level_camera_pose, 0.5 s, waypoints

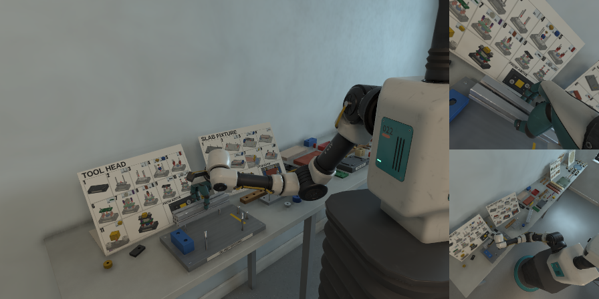R -110 561 943, 0 100 0, -62 0 78, 38, tips 14 20 124, 23 73 125, 6 73 125, -10 43 56, -22 42 51. Base. Camera 664, -1 35 94, 100 4 0
R473640486500600500438500578038t500500500i500500500m500500500r500500500l500500500 B500500500

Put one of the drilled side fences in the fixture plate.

R473643486500600500438500578024t504542483i499477493m499477491l501499501
